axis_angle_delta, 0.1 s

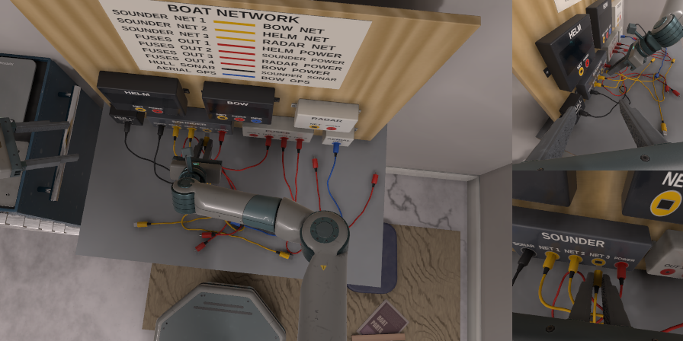R 708 69 89, 70 1 -72, 1 -100 0, 15. L 631 379 266, 36 -72 -59, -89 -45 0, 77. Base. Camera 394 -110 1271, 21 2 -98, 11 -99 0

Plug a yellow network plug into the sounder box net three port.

right position: 0.8 0.1 0.1; rotation: 0.94 0.04 -0.33 1.5; gripper: 0.0
left position: 0.0 0.0 0.0
base: 0.0 0.0 0.0
